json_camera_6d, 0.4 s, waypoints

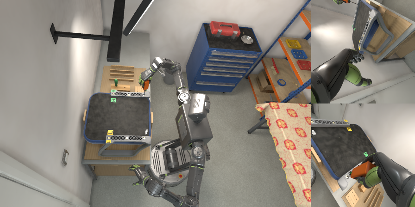R -78 -157 1588, -11 51 86, -88 36 -32, 36, tips 16 21 124, 21 71 125, 4 74 125, -13 64 121, -27 68 109. L -138 465 1256, -68 46 57, 14 84 -52, 73, tips 15 -3 125, 21 -91 126, 4 -91 125, -13 -91 122, -27 -92 108. Base. Camera 2486, 13 -52 -84
{"right": {"position": [-0.078, -0.157, 1.588], "rotation": [0.467, 0.786, -0.406, -0.877, 0.355, -0.322], "gripper": 0.036, "thumb": [0.016, 0.021, 0.124], "index": [0.021, 0.071, 0.125], "middle": [0.004, 0.074, 0.125], "ring": [-0.013, 0.064, 0.121], "little": [-0.027, 0.068, 0.109]}, "left": {"position": [-0.138, 0.465, 1.256], "rotation": [0.722, 0.274, 0.635, 0.135, 0.845, -0.518], "gripper": 0.073, "thumb": [0.015, -0.003, 0.125], "index": [0.021, -0.091, 0.126], "middle": [0.004, -0.091, 0.125], "ring": [-0.013, -0.091, 0.122], "little": [-0.027, -0.092, 0.108]}, "base": [0.000, 0.000, 0.000]}

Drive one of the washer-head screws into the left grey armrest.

{"right": {"position": [-0.079, -0.158, 1.591], "rotation": [0.667, 0.682, -0.300, -0.736, 0.539, -0.409], "gripper": 0.019, "thumb": [0.029, 0.065, 0.105], "index": [0.020, 0.044, 0.116], "middle": [0.003, 0.059, 0.120], "ring": [-0.013, 0.067, 0.122], "little": [-0.027, 0.068, 0.109]}, "left": {"position": [-0.137, 0.466, 1.256], "rotation": [0.720, 0.271, 0.639, 0.135, 0.849, -0.512], "gripper": 0.073, "thumb": [0.015, -0.002, 0.125], "index": [0.021, -0.091, 0.126], "middle": [0.004, -0.091, 0.125], "ring": [-0.013, -0.091, 0.121], "little": [-0.027, -0.092, 0.108]}, "base": [0.000, 0.000, 0.001]}
